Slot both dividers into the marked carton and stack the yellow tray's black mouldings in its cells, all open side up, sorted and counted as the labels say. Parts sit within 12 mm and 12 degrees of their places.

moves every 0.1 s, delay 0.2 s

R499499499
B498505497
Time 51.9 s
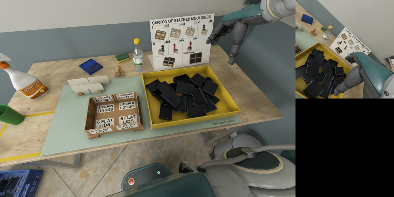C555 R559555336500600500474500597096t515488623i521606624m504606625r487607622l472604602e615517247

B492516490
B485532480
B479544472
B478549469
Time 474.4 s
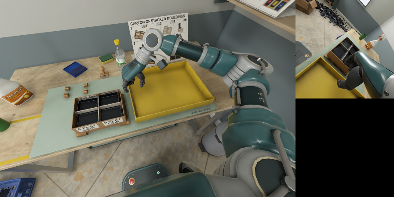C556 R485603336500600500409500458038t515510624i515583626m506544574r490540566l479539559e578565319

hold
hold
hold
hold
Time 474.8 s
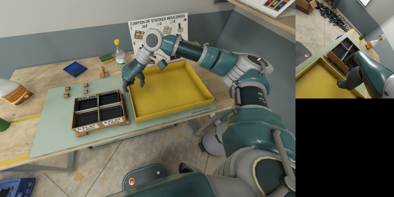C556 R485603336500600500409500458038t515510624i515583626m506544574r490540566l479539559e578565319

done
